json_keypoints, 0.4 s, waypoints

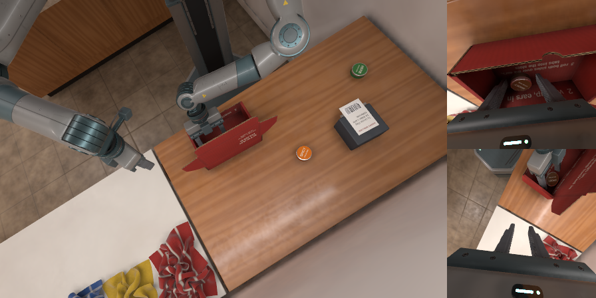R 605 -313 222, 0 0 -100, 81 59 0, 38. L 580 -98 19, 49 9 -87, -19 98 0, 80. Base. Camera 869 -17 922, -30 -7 -95, 29 94 -16
{"right": {"points": [604.1, -313.2, 341.7, 581.1, -330.2, 221.6, 628.1, -296.1, 221.8]}, "left": {"points": [521.4, -109.0, 123.2, 570.9, -48.7, 19.3, 589.6, -146.8, 19.3]}, "base": [0.0, 0.0, 0.000]}

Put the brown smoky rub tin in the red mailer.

{"right": {"points": [604.4, -313.1, 341.7, 581.4, -330.1, 221.6, 628.4, -296.0, 221.8]}, "left": {"points": [502.7, -108.8, 184.1, 550.9, -48.3, 79.6, 569.5, -146.4, 79.2]}, "base": [0.0, 0.1, 0.000]}
